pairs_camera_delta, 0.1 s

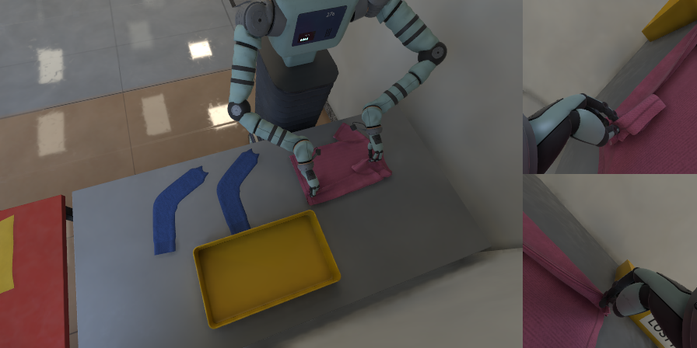R 214 75 1023, 6 65 76, 31 71 -63, 0, tips 11 46 99, 17 35 101, 4 48 106. L 493 -70 1085, 6 65 76, -31 -71 63, 0, tips 14 -38 102, 23 -47 104, 4 -46 104. Base. Camera 998, 4 -39 -92

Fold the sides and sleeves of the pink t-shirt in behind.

R: position x=-1 y=+0 z=+5 rotation rx=-0.5 ry=+0.3 rz=-0.2 thumb thumb_x=+5 thumb_y=+15 thumb_z=-10 index index_x=-1 index_y=-8 index_z=-5 middle middle_x=+1 middle_y=-11 middle_z=-6 | L: position x=-2 y=+0 z=+11 rotation rx=-0.5 ry=+0.3 rz=-0.2 thumb thumb_x=+3 thumb_y=-22 thumb_z=-13 index index_x=-7 index_y=+16 index_z=-8 middle middle_x=+0 middle_y=+6 middle_z=-3
